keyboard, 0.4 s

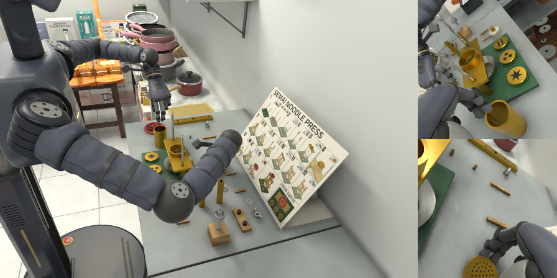R 64 712 833, -1 100 0, -4 0 100, 44, tips 15 16 124, 24 75 125, 6 75 125, -10 40 64, -21 39 58. L -186 603 1026, 0 100 1, -43 -1 90, 65, tips 15 -7 125, 24 -87 126, 6 -87 125, -10 -40 66, -22 -39 60. Base. Camera 726, 2 57 82, 100 -4 0

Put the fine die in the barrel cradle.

R> a1 r63 e2 x16 thumb 0 4 -1 index 0 -3 0 middle 0 -3 -1 ring 0 0 -3 little 0 0 -3 L> d11 s35
